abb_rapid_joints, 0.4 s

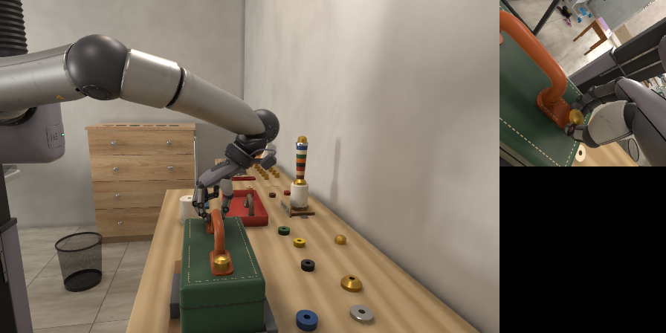R joints 104 32 54 67 130 102 26, 481 -199 940, 1 0 -100, -100 1 -1, 16, tips 12 24 104, 20 53 106, 5 53 105, -8 34 49. Torso joints 794. Base. Camera 451 -782 1168, 17 96 -21, 99 -17 2
MoveAbsJ [103.8,32.0,53.8,66.6,129.9,102.2,26.0], vmax, fine, tool0;
g_MoveTo 16.1;
Set_thumb [11.9,24.3,104.4];
Set_index [20.3,52.9,105.5];
Set_middle [5.4,53.0,105.0];
Set_ring [-8.1,33.7,49.3];
Set_torso [794.1];
Set_base [0.0,0.0,0.0];

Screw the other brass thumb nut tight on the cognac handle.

MoveAbsJ [107.1,48.3,52.7,76.5,145.4,77.9,71.7], vmax, fine, tool0;
g_MoveTo 1.1;
Set_thumb [15.2,45.5,96.8];
Set_index [18.1,41.9,101.7];
Set_middle [5.0,43.5,101.1];
Set_ring [-8.1,34.2,48.3];
Set_base [0.0,-0.1,0.0];
